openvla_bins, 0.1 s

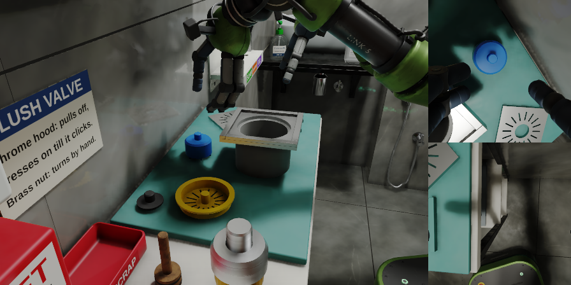R 181 -177 856, -31 85 43, 19 -39 90, 126, tips 0 -75 146, 12 74 147, -12 74 147. L -11 -86 618, -30 80 52, -51 -60 62, 52, tips 0 35 145, 12 -34 147, -12 -34 147. Camera 1199, -3 -88 -47

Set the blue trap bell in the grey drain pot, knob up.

128 128 128 128 128 128 255 128 128 128 128 128 128 128 128 128 125 134 131 124 131 117 59 128 128 128 128 128 128 128 128 128
